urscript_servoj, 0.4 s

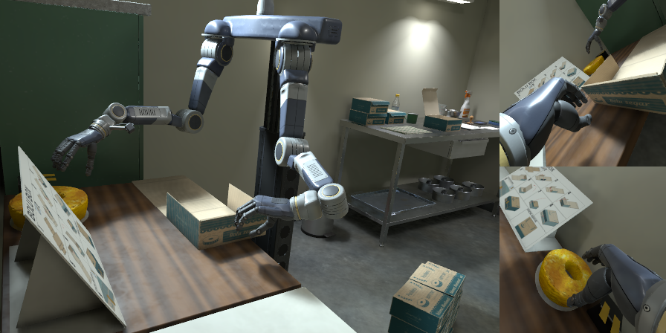R joints -9 32 9 63 29 -40 -39, 681 -87 955, 36 17 -92, 83 39 40, 91, tips 15 -6 124, 21 100 126, 4 101 125, -12 101 122, -28 100 104. L joints 56 29 10 50 60 -107 -110, 408 416 900, 36 -41 -84, -55 63 -55, 25, tips 15 -27 124, 21 -67 126, 3 -67 125, -13 -68 121, -27 -70 109. Torso joints 705. Base. Camera 1044 1113 1358, -64 -71 -29, -76 65 8
servoj([-0.1611, 0.5500, 0.1632, 1.0934, 0.5010, -0.7039, -0.6848]) # right
rq_move(13) # right
set_thumb([0.015, -0.006, 0.124]) # right
set_index([0.021, 0.100, 0.126]) # right
set_middle([0.004, 0.101, 0.125]) # right
set_ring([-0.012, 0.101, 0.122]) # right
set_little([-0.028, 0.100, 0.104]) # right
servoj([0.9834, 0.4992, 0.1715, 0.8756, 1.0483, -1.8687, -1.9134]) # left
rq_move(188) # left
set_thumb([0.015, -0.027, 0.124]) # left
set_index([0.021, -0.067, 0.126]) # left
set_middle([0.003, -0.067, 0.125]) # left
set_ring([-0.013, -0.068, 0.121]) # left
set_little([-0.027, -0.070, 0.109]) # left
set_torso([0.705])
set_base([0.000, 0.000, 0.0000])

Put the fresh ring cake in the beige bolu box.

servoj([-0.1655, 0.6799, 0.1501, 0.8276, 0.3719, -0.6888, -0.6144]) # right
rq_move(28) # right
set_thumb([0.015, -0.001, 0.125]) # right
set_index([0.021, 0.098, 0.126]) # right
set_middle([0.004, 0.098, 0.125]) # right
set_ring([-0.012, 0.100, 0.122]) # right
set_little([-0.028, 0.099, 0.105]) # right
servoj([0.9850, 0.4979, 0.1718, 0.8762, 1.0479, -1.8700, -1.9153]) # left
set_little([-0.027, -0.069, 0.109]) # left
